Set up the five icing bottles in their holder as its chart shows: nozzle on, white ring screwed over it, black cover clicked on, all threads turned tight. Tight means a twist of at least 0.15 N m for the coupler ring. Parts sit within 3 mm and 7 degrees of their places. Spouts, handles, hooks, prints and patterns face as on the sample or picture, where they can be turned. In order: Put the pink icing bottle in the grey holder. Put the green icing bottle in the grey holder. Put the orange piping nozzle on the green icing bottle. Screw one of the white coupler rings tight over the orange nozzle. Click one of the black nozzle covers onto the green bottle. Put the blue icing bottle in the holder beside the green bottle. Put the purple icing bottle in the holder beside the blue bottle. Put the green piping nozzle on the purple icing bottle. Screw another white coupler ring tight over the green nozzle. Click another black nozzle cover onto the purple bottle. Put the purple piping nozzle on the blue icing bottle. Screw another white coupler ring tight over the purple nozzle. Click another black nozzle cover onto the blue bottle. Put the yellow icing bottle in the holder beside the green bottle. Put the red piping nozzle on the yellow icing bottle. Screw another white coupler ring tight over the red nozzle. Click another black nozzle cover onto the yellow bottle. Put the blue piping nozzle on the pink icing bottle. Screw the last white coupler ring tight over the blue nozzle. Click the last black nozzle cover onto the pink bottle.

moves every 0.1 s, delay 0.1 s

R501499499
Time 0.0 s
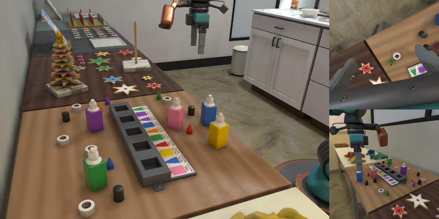C526 R528564506500600500513500401110

B505498500
B517495500
B532490500
B545485500
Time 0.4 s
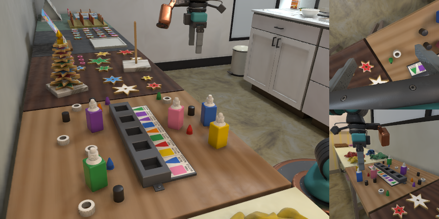C526 R524563506500600500513500401110

B551483500
B551483500
B544486500
B531490500
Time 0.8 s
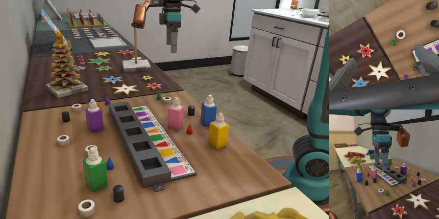C526 R502564510500600500513500401110

B514495500
hold
hold
hold
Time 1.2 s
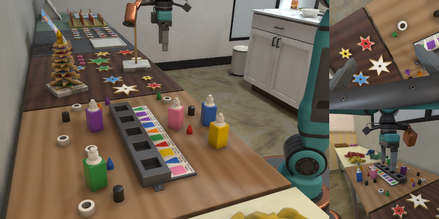C526 R497563512500600500513500401110

hold
hold
hold
R502500495500497500460
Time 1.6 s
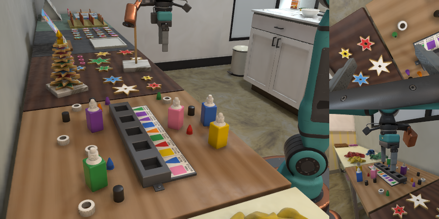C526 R496564512500600500513500401110

R503502489500494500460
R504504478500490500460
R506507468500487500500
R508510456500483500500
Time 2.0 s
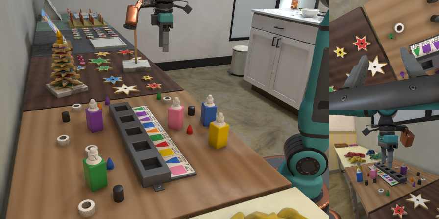C526 R497565507500600500521500402060

R510512448500480500500
R511513443500479500500
R510514442499478500500
R510515442499477500500
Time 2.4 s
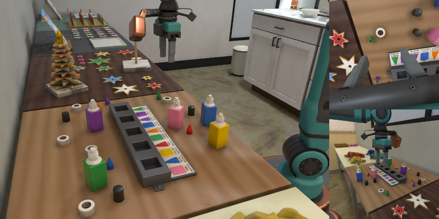C526 R500570488500600501545500411060

R510515442499477500500
R511515443499477501500
R510515444499477500500
R510515448499478500500
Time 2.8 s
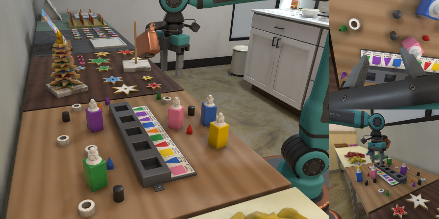C526 R504576467500600501569500428060

R508514454499479500500
R507512463499481500500
R506510471499483500500
R504508480499487500500
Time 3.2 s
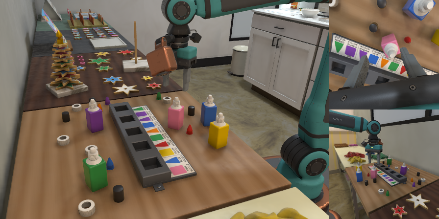C526 R507581451500600501586500448060

R502506488499491500500
R501503495500495500500
R501501499
hold
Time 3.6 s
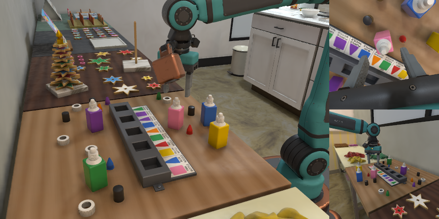C526 R508584447500600500591500458060

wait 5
R502498500
hold
hold
hold
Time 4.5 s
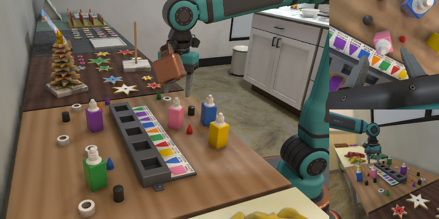C526 R508584447500600500591500458060

R500504501
R500510502
R500522502
R500530501
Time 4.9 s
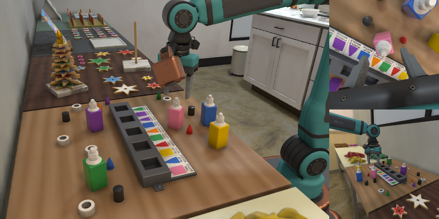C526 R508586447500600500591500458060

R501533501
R501529500
R501521500
R501513500
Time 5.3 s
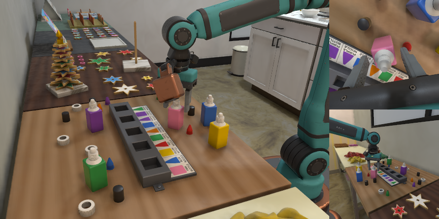C526 R508598447500600500591500458060

hold
R501501501
hold
R501499500500501500477
hold
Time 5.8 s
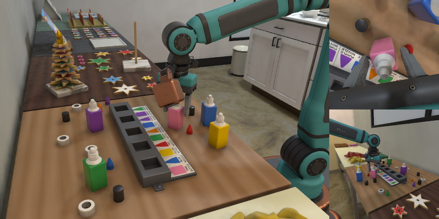C526 R508600447500600500591500458060

R501499500
hold
hold
R500499500500500500496
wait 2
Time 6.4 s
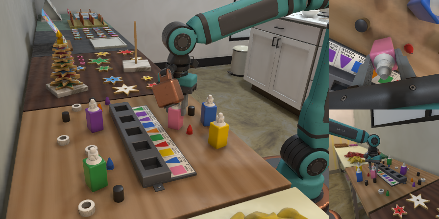C526 R508600447500600500590500457039

hold
R501493501500498500500
R501488500500495500500
R500482497500492500500
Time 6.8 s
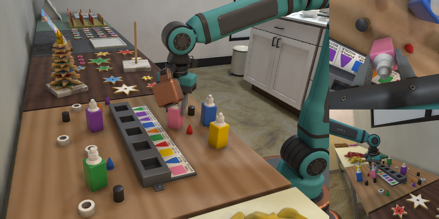C526 R508599447500600501591500460039

R499480492500490500500
R495480480500488500500
R491483467499485500500
R487486453499483500500
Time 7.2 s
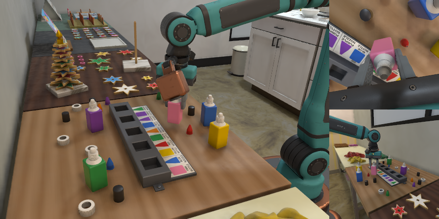C526 R506593443500600501596500471039

R484487445500481500500
R483488440500481500500
R483489439500481500500
R483491439499481500500
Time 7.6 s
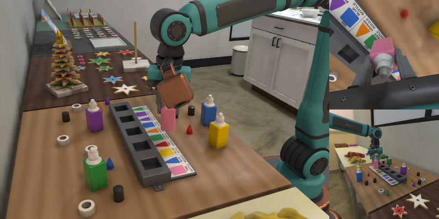C526 R501589422500600501600500495039

R483493439499481500500
R484496442499481500500
R485499447499483500500
R488502457499485500500
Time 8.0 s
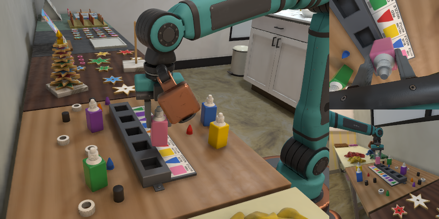C526 R494587400500600501598499519039

R490504467499488500500
R494505479499491500500
R497506489500493500500
hold
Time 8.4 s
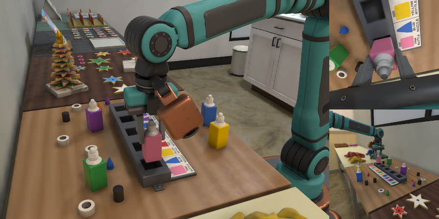C526 R491589388501600500594499534039

hold
hold
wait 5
R500503502
R500509502
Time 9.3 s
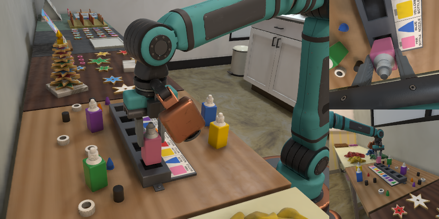C526 R491590388500600501594499535039

R500515502
R501517501
R501515501
R501510501
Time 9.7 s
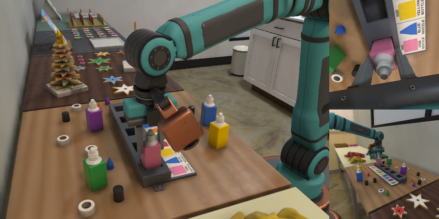C526 R491596388500600501594499535039

R501505501
R501502501499500501517
hold
hold
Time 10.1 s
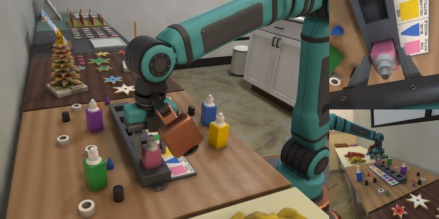C526 R491598388500600500594500535056

hold
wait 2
R501493501
R501485501
R501471501
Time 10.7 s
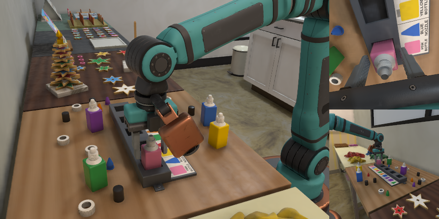C526 R491598388500600500594500535056

R499461501
R493457499500498500500
R484461495500496500503
R468472489500493500500
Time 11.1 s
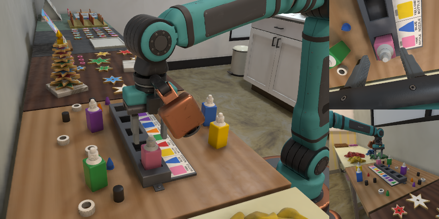C526 R490586388500600500593500536056

R454483485500491500500
R446496482500489500500
R447505482501487500500
R455510485500487500500
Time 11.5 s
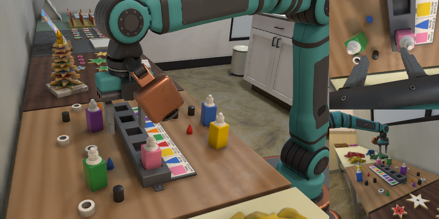C526 R475578383500600500589500546059

R465512489500488500500
R477510494500491500500
R487508497500494501500
R495504499
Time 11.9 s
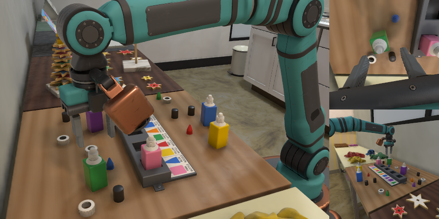C526 R461583377501600500581499559059

hold
hold
R501504501500499500500
R501510501
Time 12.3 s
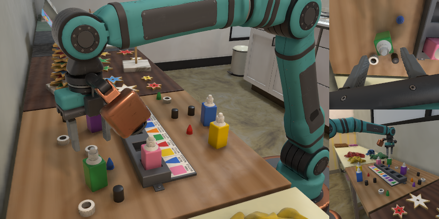C526 R459584377500600500580500560059

R501521500
R500529500
R500531500
R501527501
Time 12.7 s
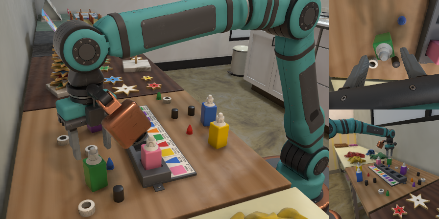C526 R459591377500600500579500561059

R501519501
R501512501
R501505501
hold
